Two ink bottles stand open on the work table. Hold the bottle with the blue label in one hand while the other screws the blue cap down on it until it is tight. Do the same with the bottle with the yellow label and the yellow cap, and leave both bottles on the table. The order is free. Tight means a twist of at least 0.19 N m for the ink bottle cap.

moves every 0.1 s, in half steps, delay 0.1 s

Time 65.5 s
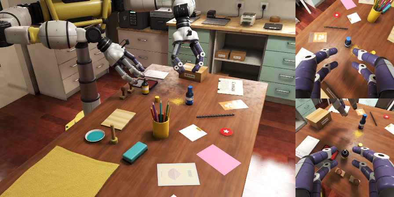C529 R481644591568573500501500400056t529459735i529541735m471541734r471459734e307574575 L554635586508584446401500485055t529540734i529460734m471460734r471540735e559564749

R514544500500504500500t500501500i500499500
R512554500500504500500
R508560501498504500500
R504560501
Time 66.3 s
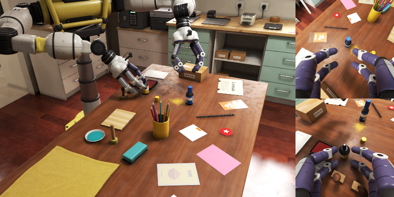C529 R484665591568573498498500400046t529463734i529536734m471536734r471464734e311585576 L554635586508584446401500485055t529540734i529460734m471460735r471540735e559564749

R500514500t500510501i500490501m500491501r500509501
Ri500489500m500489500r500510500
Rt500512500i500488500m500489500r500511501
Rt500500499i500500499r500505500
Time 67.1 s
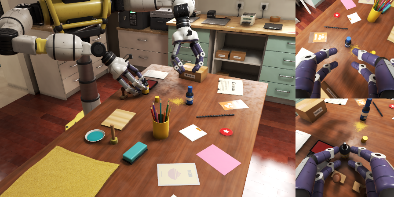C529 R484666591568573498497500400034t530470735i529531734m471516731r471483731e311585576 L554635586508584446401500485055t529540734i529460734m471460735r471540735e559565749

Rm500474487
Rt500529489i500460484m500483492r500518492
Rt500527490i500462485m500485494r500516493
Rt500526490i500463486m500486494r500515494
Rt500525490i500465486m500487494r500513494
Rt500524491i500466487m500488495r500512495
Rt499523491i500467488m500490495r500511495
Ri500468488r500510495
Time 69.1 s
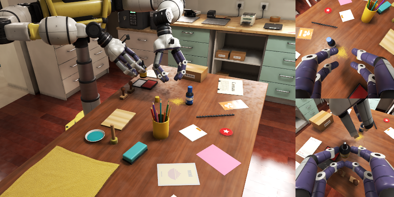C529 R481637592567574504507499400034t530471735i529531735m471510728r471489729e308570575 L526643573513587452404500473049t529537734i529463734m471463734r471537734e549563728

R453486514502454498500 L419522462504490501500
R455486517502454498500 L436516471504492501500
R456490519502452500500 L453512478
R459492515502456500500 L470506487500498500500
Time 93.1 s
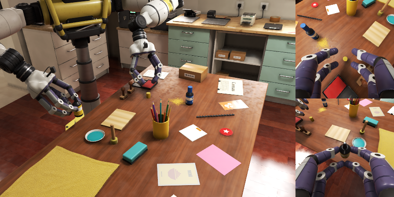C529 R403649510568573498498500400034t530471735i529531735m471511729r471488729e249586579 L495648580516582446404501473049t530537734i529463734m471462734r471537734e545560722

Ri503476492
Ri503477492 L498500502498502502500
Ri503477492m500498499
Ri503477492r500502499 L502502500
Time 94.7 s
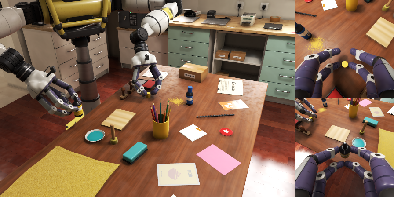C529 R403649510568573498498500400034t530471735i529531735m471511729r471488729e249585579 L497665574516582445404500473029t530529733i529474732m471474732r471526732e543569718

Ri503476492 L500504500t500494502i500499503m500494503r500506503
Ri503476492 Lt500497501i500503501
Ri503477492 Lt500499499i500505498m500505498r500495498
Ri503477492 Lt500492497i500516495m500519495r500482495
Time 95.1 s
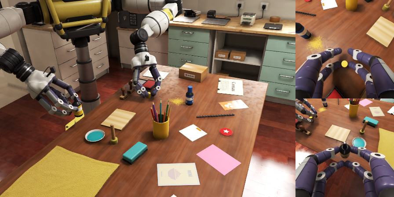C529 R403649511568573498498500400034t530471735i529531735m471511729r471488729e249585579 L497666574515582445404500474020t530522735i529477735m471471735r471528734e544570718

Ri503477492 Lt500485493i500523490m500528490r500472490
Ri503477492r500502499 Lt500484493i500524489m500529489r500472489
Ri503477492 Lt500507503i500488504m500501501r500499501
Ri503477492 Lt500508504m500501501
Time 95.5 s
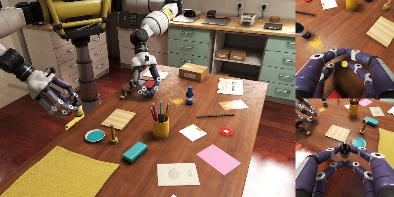C529 R403649510568573498498500400034t530471735i529531735m471511729r471488729e249585579 L497666574515582445404500474000t530514731i529492729m471478734r471522734e544570718

Ri503477492
Ri503477492 Lm500503500r500497500
Ri503477492 Lm500504500
Ri503477492 Lr500496500
Ri503477492 Lm500505499
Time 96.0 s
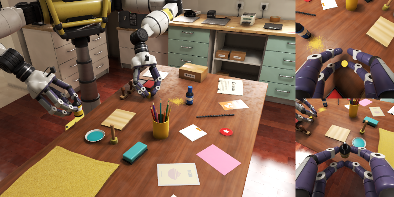C529 R403649511568573498498500400034t530471735i529531735m471511729r471488729e249585579 L497665574515582445404500474017t530521734i529479734m471477736r471523736e544570719

Ri503477492
Ri503477492 Lm500505498r500495498
Ri503477492
Ri503476492 Lm500506497
R505498505i504476492 L500496498r500494498
R513492516500496500500i504477492 L500482498m500507497
R525484531500490500500i504477492 L500462500
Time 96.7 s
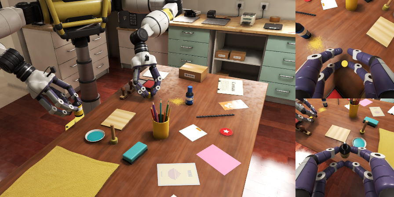C529 R404649511568573498498500400034t530471735i529531735m471511729r471488729e249585579 L497665574515582445404500474017t530521734i529479734m471477735r471523735e544570718

R537476543500486500500i504477492 L500442502m500507498r500493498
R551470557500480500500i504476492 L498424502500502500500
R562466567500476500500i504476492 L497412506502508500500m500508497r500492497
R568460576502474500500i504476492 L494402511502514500500e510444524
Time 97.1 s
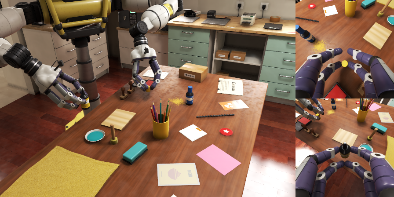C529 R414643523568573508512499401034t530471735i529531735m471511729r471488729e255584577 L496650575514582444403501476017t530521734i529479734m471477735r471523735e545563721

R570460581502474500500i504477492e555488487 L491398515500516502500
R570464581500474500500i504477492e557484487 L487398516500520502500m500509497r500492497
R571476583500474500500i504477492 L485400516502524500500r500491497
R573486587502474500500i504476492 L477404518502530500500
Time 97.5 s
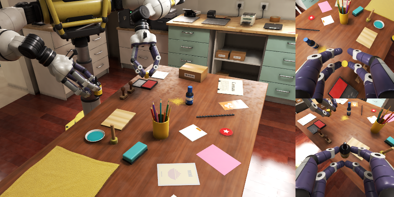C529 R426636539566573518527499404034t530471735i529531735m471511729r471488729e264582575 L494632577507581442401500488017t530521734i529479734m471477735r471523735e547555726

R571496587502476500500i504476492 L468410519502538500500
R571502587502476498500i504476492 L462420520502544502500m500510497r500490496
R568508588502476498500i504476492e563508496 L459436517502544502500
R568512588502478498500i504476492 L455448517500546502500
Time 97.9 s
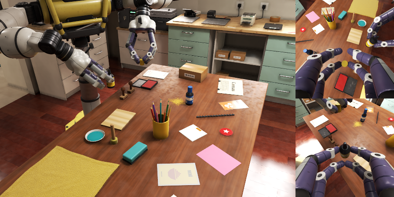C529 R440636558561573530544500410034t530471735i529531735m471511729r471488729e277583574 L486614582492582443401501515017t530521734i529479734m471477735r471523735e549549732

R568512588500478500500i504476492 L453454516500546502500m500511497
R565510586500480500500i504476492 L451458516500546502500r500490496
R557508574500482500500i504476492 L445464513502546502500
R545508558500486498500i504476492 L442482509502540502500m500512496r500489496
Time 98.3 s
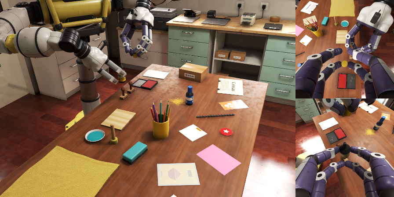C529 R455638578555574539558500419034t530471735i529531735m471511729r471488729e295585574 L474604586473582450413501549017t530521734i529479734m471477735r471523734e550550732

R534504542500488498500i504476492e538502504 L443510501500526502500e488514476
R520502528i504476492 L452534498500514502500e491514480
R510500514i504476492 L464536496m500513496
Ri504476492 L478524496r500488497
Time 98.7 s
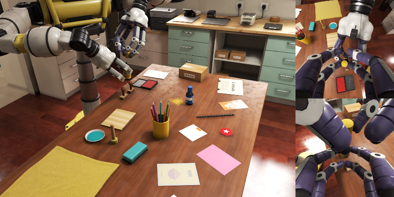C529 R460639585553574542563500422034t530471735i529531735m471511729r471488729e300585574 L464608586466582454420501561017t530521734i529479734m471477735r471523734e547552727

Ri504476492 L490512498
Ri504476492 Lm500513495
Ri504476492 Lr500487496
Ri504476492 Lm500513495
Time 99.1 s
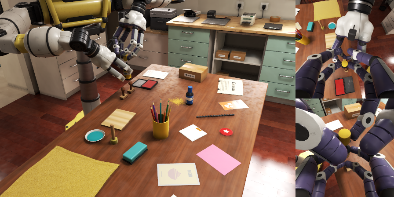C529 R460639585553573542562500422034t530471735i529531735m471511729r471488729e300585574 L462609585466582454420501560017t530521734i529479734m471478735r471523735e547553727

Ri504476492 Lm500513495r500486495
Ri504476492 L500504500
Ri504476492 L500510498
Ri504476492 L501516496
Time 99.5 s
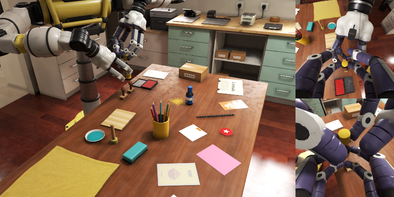C529 R460639585553573542562500422034t530471735i529531735m471511729r471488729e300585574 L462610585466582454420500560017t530521734i529479734m471478735r471523735e547554727

Ri504476492 L501520496m500514494r500485494
Ri504476492 L500522500
Ri504476492 L500524500
Ri504476492 L500526500r500485494
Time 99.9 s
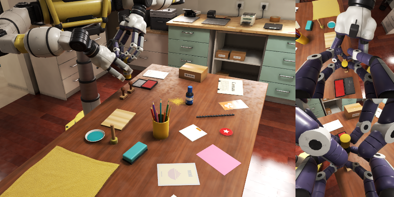C529 R460639585553573542562500422034t530471735i529531735m471511729r471488729e300585574 L462614585465582454420500560017t530521734i529479734m471478735r471523735e547555727

Ri504476492 L502524500
R500500500502498500500i504476492 L502520500r500484494
Ri504476492 L500514500m500515494
R500500500500500500500i504476492 L500508500
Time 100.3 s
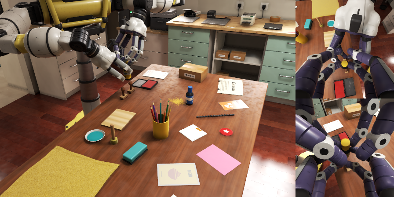C529 R460639585553573543563500422034t530471735i529531735m471511729r471488729e301586575 L463619585466582454420500560017t530521734i529479734m471477735r471522735e548558727

Ri504476492 L500504498m500516494
Ri504476492 L501502496
Ri504476492 L498502498
Ri504476492 L496500499
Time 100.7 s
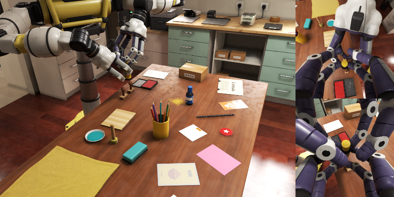C529 R460639585553573543563500422034t530471735i529531735m471511729r471488729e300585574 L463619584465582454420500560017t530521734i529479734m471477735r471522735e548559726

Ri504476492r500503499 L495498503500500500500m500517494r500483493
Ri504476492m500497499 L497500506
Ri504476492 L503502507
Ri504476492 L506500503
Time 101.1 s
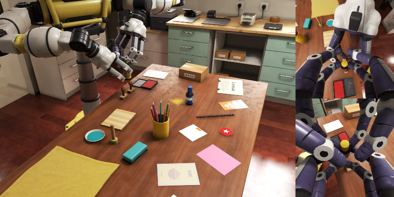C529 R460639585553573543563500422034t530471735i529531735m471511729r471488729e300586574 L462619585466582454420500560017t530521734i529479734m471477735r471522734e548559727

Ri504476492 L506500499m500518494
Ri504476492 L503500494
Ri504476492m500498499 L501500492
Rt499515495i504476492r500502499 L499500496500506500500
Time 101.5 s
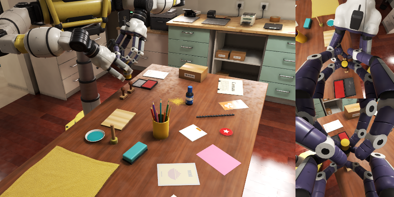C529 R460639585553573543563500422034t530471735i529532735m471511729r471488729e300585574 L463619585465582454420500560017t530521734i529479734m471478735r471523735e548559727

Ri504476492 L496500499500516500500r500482493
Ri504476492 L495502503500528500500
Ri504476492 L496502501500542500500r500481493
Ri504476492 L496502501500550500500e481528466
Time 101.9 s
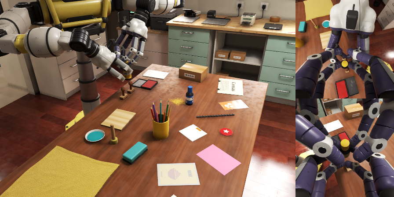C529 R460639585553573543563500422034t529471735i529531735m471511729r471488729e300586574 L462619586458582462433500574017t530521734i529479734m471478735r471523735e547563724

Ri504476492 L496502499500552500500m500518493
Ri504476492 L496500501500552500500
Ri504476492 L496502501500552500500r500480493
Ri504476492 L496502501500552500500
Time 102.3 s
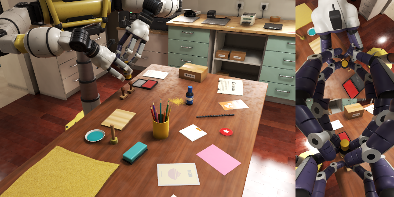C529 R460639585553573543563500422034t529471735i529531735m471511729r471488729e300585574 L461619587446582480465500594017t530521734i529479734m471478735r471523735e541568715

Ri504476492 L496502501500552500500
Ri504477492 L496500501500552498500
Ri504477492e500500500 L496502501502552498500r500479492e433490430
Ri503477492 L494502501502546498500m500519493
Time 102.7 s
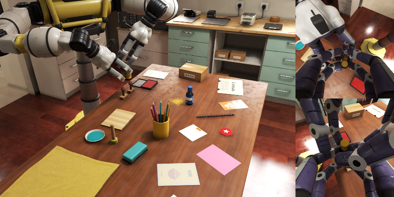C529 R460639585553573543563500422034t529471735i529531735m471511729r471488729e300585574 L461619588442581498497501600017t530521734i529479734m471478735r471523735e534570706

Ri503477492e500500500 L496502499501530496500e453498456
Ri503477492 L494500501499520496500e467516468
Ri503477492e500502500 L492498501499514496500r500478492e465552470
Ri503477492 L496502499500512498500e455588466
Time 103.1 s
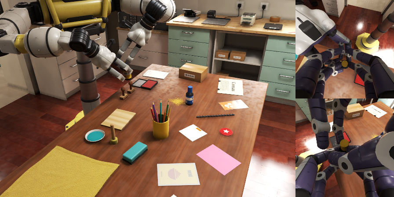C529 R460639585553573543563500422034t529471735i529531735m471511729r471488729e300586574 L461619589444582511519500598017t530521734i529479734m471478735r471523735e523574695

Ri503477492 L500504498e464568474
Ri503477492 Le480532487
Ri503477492
Ri503477492 Lr500477492
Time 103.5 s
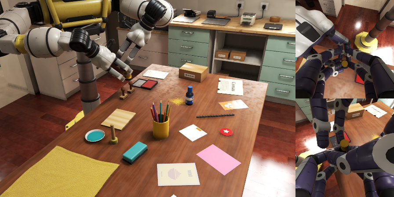C529 R460639585553573543563500422034t529471735i529531735m471511729r471488729e300586575 L461619589444582513522500598017t530521734i529479734m471478735r471523735e519583692

Ri503477492 L498502500t500504500i500496500m500515493r500481492
Ri503477492 L500502502500502500500t500511500i500489500m500507494r500490493
Ri503477492 L499500504m500505494r500492493
Ri503477492 Lm500503495r500494494
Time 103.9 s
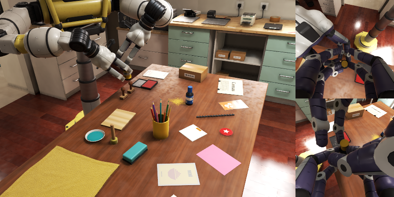C529 R460639585553573543563500422034t529471735i529531735m471511729r471488729e300586575 L461620590444582513522500597030t530528734i529472734m471477733r471523733e518583692

Ri502477492 Lm500502497r500495496
Ri502477492 Lm500500498r500497498
Ri502477492 Lm500499499r500499499
Ri502477492 L504496499499488496500m500498501r500501500
Ri502477492 L507494497498470489500m500497502r500502501
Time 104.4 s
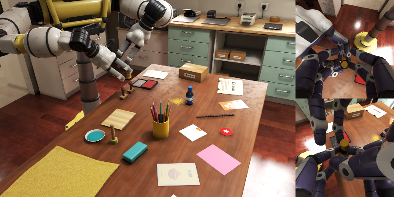C529 R460639585553573543563500422034t529471735i529531735m471511729r471488729e300586575 L461620590444582513522500598039t530532734i529468734m471475730r471524731e519583693

Rt501516494i502477492 L512492498499450484500m500495503r500503501
Ri502477492 L516492501499438480500m500495503r500504502
Ri502477492 L519494505502428478500m500495502r500506502
Ri502476492r500503499 L519494509504426478500r500506502
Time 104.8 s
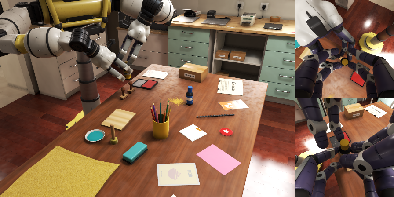C529 R460639585553573543563500422034t529471735i529531735m471511729r471488729e300586574 L464619588455589494485499599039t530532734i529468734m471470734r471527732e531582703

Ri502476492m500497499 L518494515505428481500
Ri502476492 L515496519509428481500r500502501
Ri502476492 L510500524513430482500
Ri502476492 L504504525517432485500
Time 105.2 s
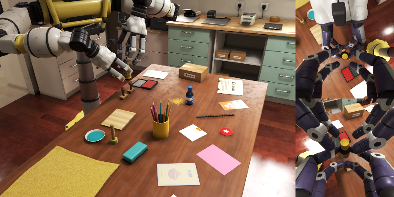C529 R460639585553573543563500422034t530471735i529531735m471511729r471488729e300586575 L468618591477595480436501577039t530532734i529468734m471468734r471532734e536576709

Ri502477492m500498499 L494506521520430487500
Ri502477492r500502499 L487508516522430488500
Ri502477492 L481510507524430490500
Ri502477492 L477512502525432494500e448456449
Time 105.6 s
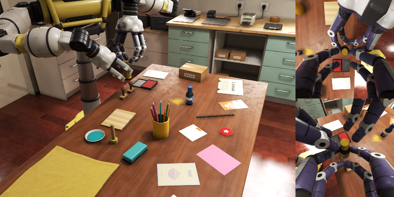C529 R460639585553573543563500422034t530471735i529531735m471511729r471488729e301586575 L468620596495599486406500535039t530532734i529468734m471468734r471532734e531569702

Ri502477492 L482510499523440496500e452454458
Ri502476492 L488506496517456497500t500497500i500503500m500503500r500497500e463456469
Ri502476492 L492506499510474500500t500496500e478474484
Ri502476492 Lt500492498i500512497m500512497r500488497
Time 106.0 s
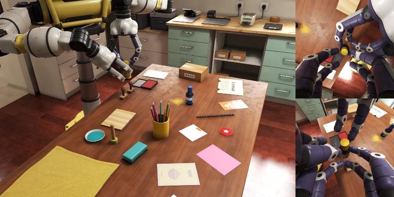C529 R460639585553573543563500422034t530471735i529531735m471511729r471488729e301586575 L465622596500600499400500498038t530531734i529468734m471468734r471532734e524563696

Ri502476492 L500498502t500496500i500507500m500506500r500495500
Ri502477492 L500498502498500500500t500497501i500503501m500503501r500496501
Ri502477492r500503499 Lt500498502i500495502m500501502r500499502
Ri502476492m500497499 Lt500496501m500503501r500497501
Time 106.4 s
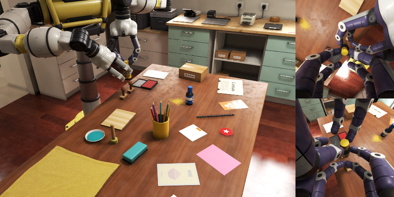C529 R460639585553573543563500422034t530471735i529531735m471511729r471488729e300586574 L464622596500600500400500493025t530525734i529474734m471475734r471525734e523561696

Ri502476492 Lt500492497i500513496m500512496r500488496
Ri502476492 Lt500482492i500531489m500526489r500474489
Ri502476492 Lt500481491i500534487m500528487r500472487
Ri502477492 L500500500t500487495i500522493m500511496r500489496
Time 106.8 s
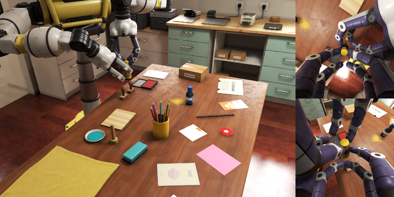C529 R460639585553573543563500422034t530471735i529531735m471511729r471488729e300586574 L464622596500600500400500493020t530521734i529476734m471487731r471513731e523561696

Ri502477492m500498499 L500500500t500493497i500513496m500500501r500499500
Ri502477492 L500500500500502500500t500494498i500510497m500498501r500502501
Ri502477492r500502499 L504500501500512500500t500495498i500510497m500497501r500502501
Ri502477492 L506500499500526500500i500509497r500503501
Ri502477492 L511500498500544500500t500495498i500508498m500498501
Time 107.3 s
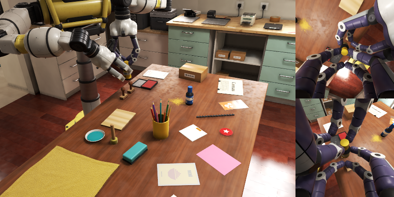C529 R460639585553573543563500422034t530471735i529531735m471511729r471488729e300586574 L465622596500600500400500499020t530522734i529477734m471487731r471512731e523561696

Ri502477492 L515500496500558500500
Ri502477492 L515500496500564500500t500493498i500509497m500500501r500499500
Ri502476492 L515500494500566500500
Ri502476492 L513502492500566500500
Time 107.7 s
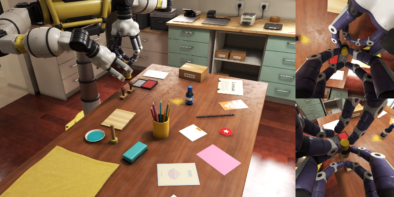C529 R460639585553573543563500422034t530471735i529531735m471511729r471488729e300586574 L468622595500600500408500539020t530522734i529476735m471486732r471514731e524561696

Ri502476492r500503498 L514502490500566500500t500495498i500508498m500499500r500501501
Ri502476492 L512500488500566500500t500497498i500506498m500497500r500504501
Ri502476492m500497499 L510500488500562500500t500498499i500505499m500496501r500505502
Rt500517494i502476492 L508500487498562498500m500496501
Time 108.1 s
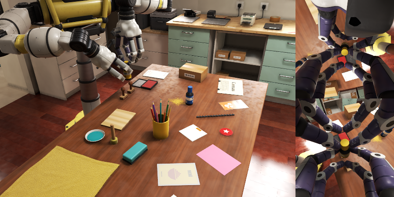C529 R460639585553573543563500422034t530471735i529531735m471511729r471488729e300586574 L470622594499600500433499574021t530523735i529476735m471485732r471514732e523562696

Ri502475491m500496498r500504498 L507502485498564498500t500494498i500507498m500501500r500500499
Ri502475491 L505500485498564500500t500491497i500511496m500505498r500495498
Ri502475491 L503500484500564500500
Ri502475492 L501500484500564498500m500504498r500496499
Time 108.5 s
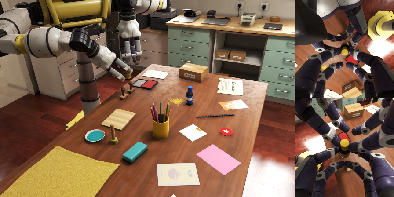C529 R460639585553573543563500422034t530471735i529531735m471510729r471488729e300586574 L472622591500600500474500597020t530523734i529477735m471484732r471516732e522562695

Ri502475491 L499500482498564498500t500493498m500501500
Ri502475491 L498500486498554500500t500494498i500509497m500499500r500501500
Ri502475491 L500500490498542500500t500495499i500507498m500499501
Ri502475491 L499500494498524498500t500498499i500503499r500501500
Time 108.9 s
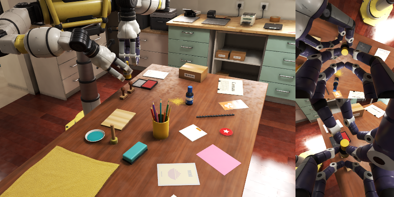C529 R460639585553573543563500422034t530471735i529531735m471510729r471488729e300586574 L472622587499600501522499597020t530523735i529477735m471487731r471513731e519562692

Ri502475491 L499500496498508498500t500501500i500499500m500500499
Ri502475491 Lt500502499i500497500m500498499r500502500
Ri503475491 Lt500504500i500495500m500496500r500505500
Ri503475491 L500502500500500500500t500506500i500494500m500489502r500511502
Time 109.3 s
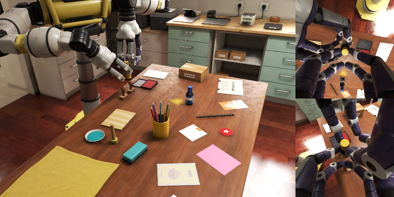C529 R460639585553573543563500422034t530471735i529531735m471510729r471488729e300586575 L472622586500600500529500596024t530525735i529476735m471487731r471514731e519561692

Ri503475491 Lt500506500i500496500m500488503r500512503
Ri503475491 Lt500502500m500490503r500510503
Ri503475491 Lm500493502r500506502
Ri503475491
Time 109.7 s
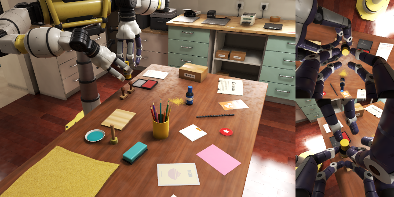C529 R460639585553573543563500422034t530471735i529531735m471510729r471488729e300586574 L472623586500600500530500596035t530531735i529470735m471475733r471525734e519562692

Rt499518493i503475491 Lr500502500
Ri503475491
Ri503474491
Ri503474491m500495498r500505498 L500498500500498500500t500501500i500499500m500498500r500502500
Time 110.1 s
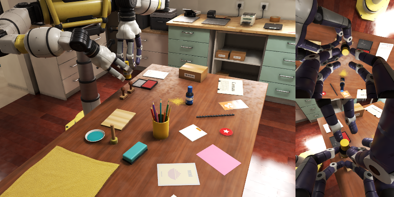C529 R460639585553573543563500422034t529471735i529531735m471510729r471488729e300586574 L472623586500600500529500596034t530530735i529470735m471471734r471529734e519562692

Ri503473491 L501500504500484500500
Ri503473491 L501500508500466500500
Ri502474491 L502500514500442500500
Ri502474491 L501500520500424500500
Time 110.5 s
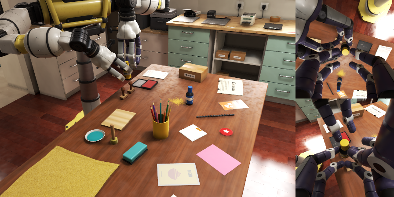C529 R460639585553573543563500422034t529471735i529531735m471510729r471488729e300586574 L472623587500600500513500599036t530531735i529470735m471470734r471530734e520562693

Ri502474491 L498500522500414500500
Ri502474491 L496500522500412502500
Ri502474491 L491500519500414502500
Ri502474491 L489500518502414502500
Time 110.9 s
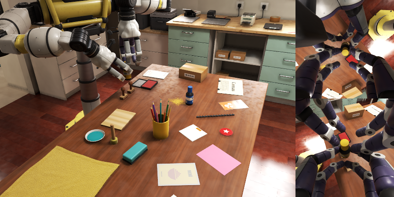C529 R460639585553573543563500422034t529471735i529531735m471510729r471488729e300586574 L471623592501600499453501588036t530531735i529469735m471469734r471530734e523562696

Ri502474491m500496498 L485500518502414502500
Ri502474491 L483500515502414502500
Rt501518494i502474491 L480500511502414500500
Ri502474491 L481498507502418500500
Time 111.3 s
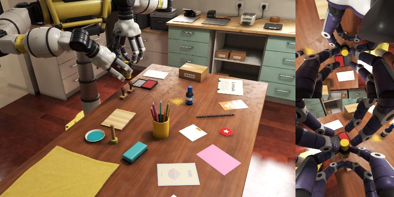C529 R460639585553573543563500422034t529471735i529531735m471510728r471488729e300586574 L468623595501600499410501543036t530531735i529469735m471469734r471530734e524562696

Ri502474490 L481500505502428502500
Ri502474490 L485500504500442502500t500496500i500505500m500503500r500497500
Ri502474491 L492500501500468500500t500495500i500506500m500504500r500495500
Ri502475491r500504498 L496500499500488500500t500495500i500506500m500504500
